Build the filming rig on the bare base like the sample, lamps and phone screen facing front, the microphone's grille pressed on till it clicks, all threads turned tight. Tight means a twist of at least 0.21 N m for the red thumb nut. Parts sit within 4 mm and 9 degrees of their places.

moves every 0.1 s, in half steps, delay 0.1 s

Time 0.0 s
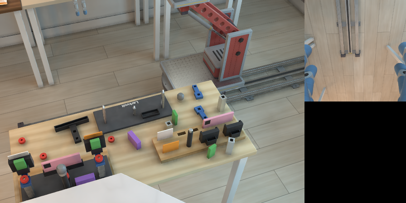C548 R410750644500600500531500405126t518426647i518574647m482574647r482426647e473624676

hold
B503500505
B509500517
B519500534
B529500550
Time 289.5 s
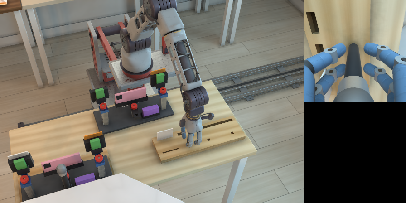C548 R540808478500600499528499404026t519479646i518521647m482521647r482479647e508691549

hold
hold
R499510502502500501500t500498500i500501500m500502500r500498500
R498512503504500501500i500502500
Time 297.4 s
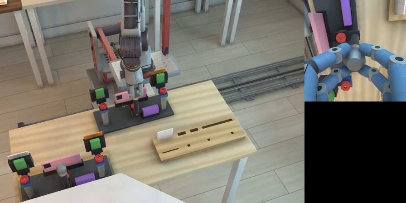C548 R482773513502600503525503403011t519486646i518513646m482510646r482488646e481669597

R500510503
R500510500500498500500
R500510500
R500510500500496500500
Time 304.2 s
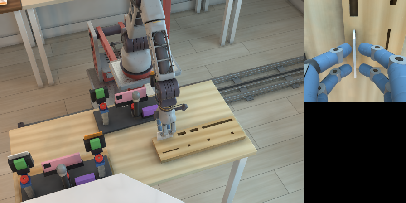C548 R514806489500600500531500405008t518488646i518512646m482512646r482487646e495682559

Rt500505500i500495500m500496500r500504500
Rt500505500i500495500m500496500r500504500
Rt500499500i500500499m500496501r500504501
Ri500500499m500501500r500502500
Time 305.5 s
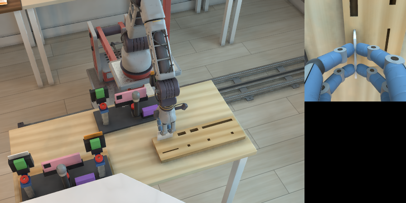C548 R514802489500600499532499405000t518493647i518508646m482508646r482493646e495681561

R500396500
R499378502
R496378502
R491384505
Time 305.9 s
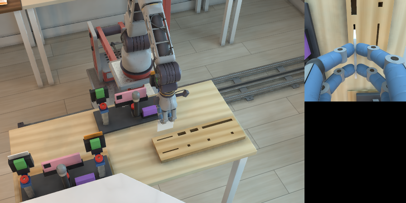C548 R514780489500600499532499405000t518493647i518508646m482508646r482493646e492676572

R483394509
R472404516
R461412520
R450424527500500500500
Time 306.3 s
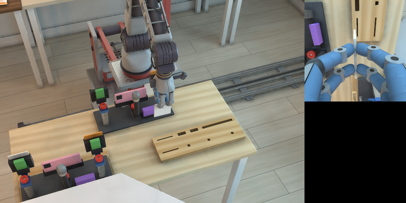C548 R509760491500600499532499405000t518493647i518508646m482508646r482493646e488672581

R441438532
R429454541
R418468545
R412480550t500511494i500484492m500487494r500512494
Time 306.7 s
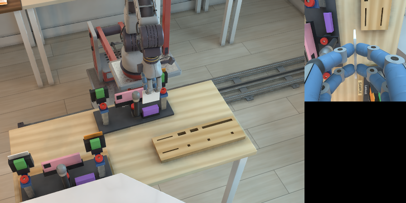C548 R495750499501600499532499405000t518493647i518508646m482508646r482493646e483670593

R406492553
R398502557
R390508561
R386512563499498502500
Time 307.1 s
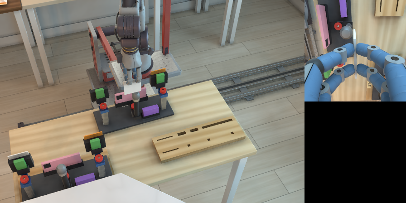C548 R475749511501600499532499405000t518493646i518507646m482508646r482493646e481669604

R385512564
R386514563
R390516561
R405518552
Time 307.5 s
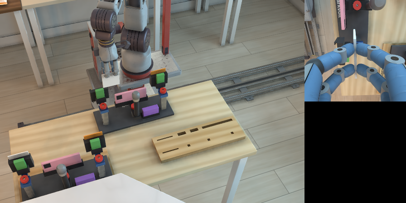C548 R452752523501600498533497406000t518493646i518507646m482508646r482493646e483669612

R424518541
R453526524
R476534511
R490536503
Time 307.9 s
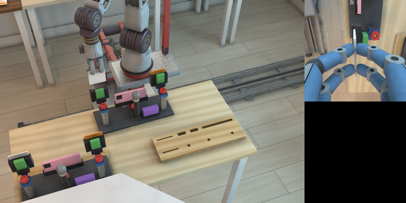C548 R441757529501600498533498405000t518493646i518507646m482508646r482493646e483669612

R497532500
R500520500i500483492m500488495r500511495
hold
hold
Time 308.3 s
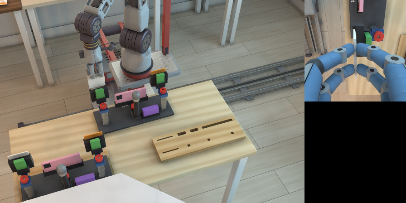C548 R441761530500600498533498405000t518493646i518507646m482508646r482493646e483669611

hold
R501500498
R501502498500500497500
R501506498
R500508500
R500510500
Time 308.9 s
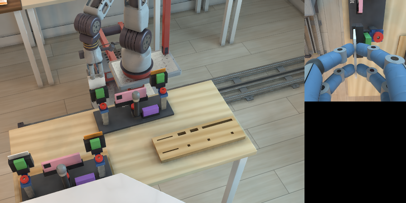C548 R441762529501600498533497406000t518493646i518507646m482508646r482493646e483669610

R500508500
R500508500
R500508500
R500508500
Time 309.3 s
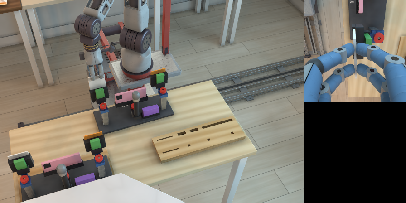C548 R441764529501600498533498405000t518493646i518507646m482508646r482493646e482669609

hold
hold
hold
R503522500t500512495i500482491r500510496
R503542500500502500500
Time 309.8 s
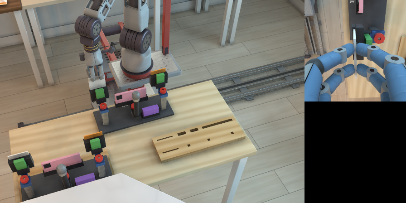C548 R441765529501600498533497405000t518493646i518507646m482508646r482493646e482669609

R503552500
R500546500500500500500
R500534500
R500522500
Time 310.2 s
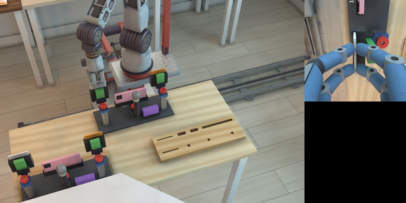C548 R441775529501600498532498405000t518493647i518507646m482507646r482492646e480669605

R500508500
hold
hold
hold
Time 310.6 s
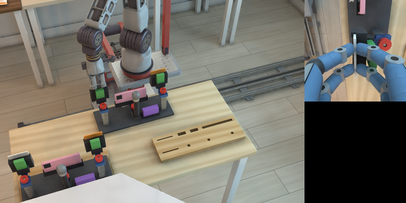C548 R441776529501600498532498405000t518493647i518507646m482507646r482492646e480669605

R500502500t500509496i500486494m500491497r500508497
Rt500503499i500495498m500497499r500503499
Rt500499500i500501500m500501500r500499500
hold
Rt500499500r500499500
Ri500501500m500501500
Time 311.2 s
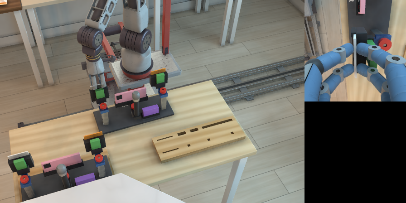C548 R441777529501600498532498405003t518491647i518509647m482509647r482490647e480669605

Rt500497500i500503500m500503500r500497500
Rt500494500i500506500m500505500r500495500
Rt500495500i500504500r500496500
Rt500498499
hold
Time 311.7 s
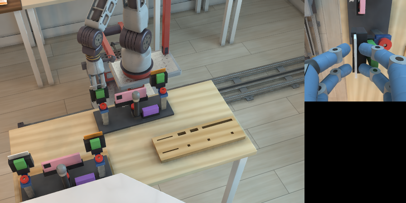C548 R441777529501600498532498405012t518485647i518514647m482513646r482486647e480669605

hold
R500492500
R500484500m500501500
R500480500
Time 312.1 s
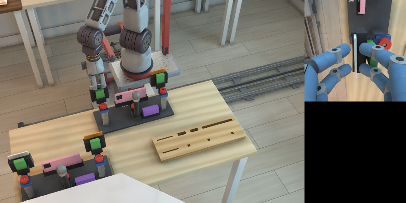C548 R442775530501600498532498405012t518486646i518514647m482514646r482486647e480669605

R500484500
R500490500
hold
hold
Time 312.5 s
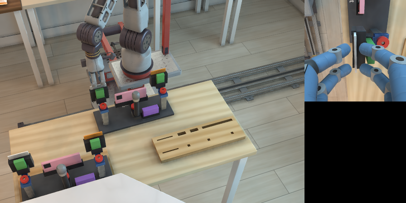C548 R441773529501600498532498405012t518486646i518514647m482514646r482486647e481669606

hold
hold
hold
R507480501t500499500i500502500m500501500r500499500
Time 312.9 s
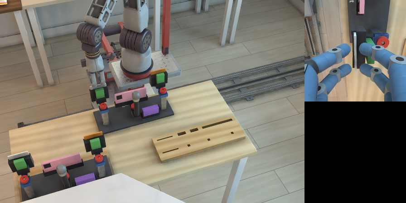C548 R441773529501600498532498405012t518486646i518514647m482514646r482486647e481669606

R519456502t500495500i500505500m500504500r500495500
R542422502502500501500t500492500i500508500m500508500r500492500
R560404502t500490500i500510500m500510500r500490500
R569402504503500502500t500489500i500511500m500511500r500489500
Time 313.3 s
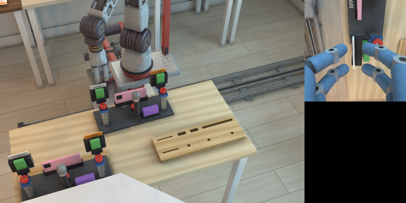C548 R449759530501600499532499405027t518478646i518521647m482521646r482479647e484669614

R563414504t500489500i500512500m500512500r500488500
R547438505t500489500i500512500m500512500r500488500
R532460502501502498500t500491500i500510500m500510500r500490500
R516484500
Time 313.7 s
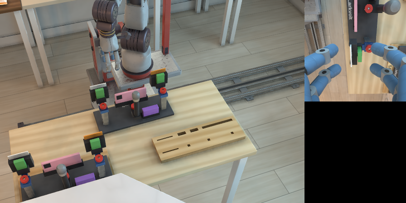C548 R459746530500600500532500405054t518464646i518535647m482535647r482465647e485670621

R506494499
hold
hold
hold
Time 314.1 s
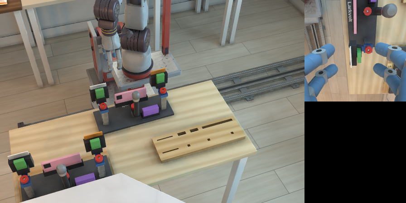C548 R460745530500600500531500405060t518462646i518538647m482538647r482462647e485670621

hold
hold
hold
hold
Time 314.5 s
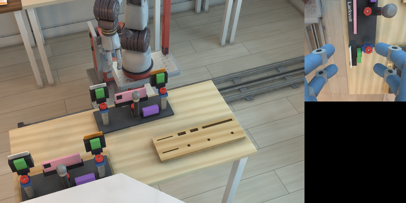C548 R460745530500600500531500405060t518462646i518538647m482538647r482462647e485670621

hold
hold
hold
hold
